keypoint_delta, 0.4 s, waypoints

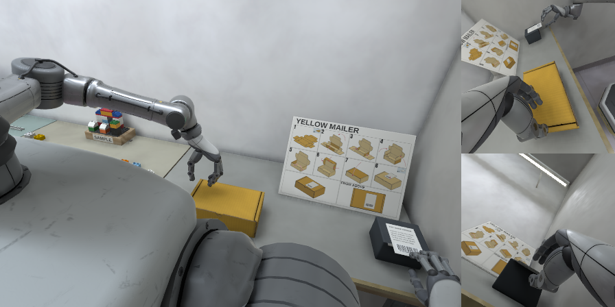R 502 560 439, 18 34 92, 9 -94 33, 30, tips 15 28 134, 25 73 135, 7 74 135, -11 74 132. L -65 509 699, -20 97 -11, -98 -21 -3, 42, tips 14 -22 134, 25 -80 136, 6 -80 135, -11 -80 131. Base. Camera 1437, 3 50 86, 100 -6 0

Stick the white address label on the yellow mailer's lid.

R502499510501494501500507497t501505500i500495500m500495500r500494500 L500500500495499499504501499t500500500 B500500500
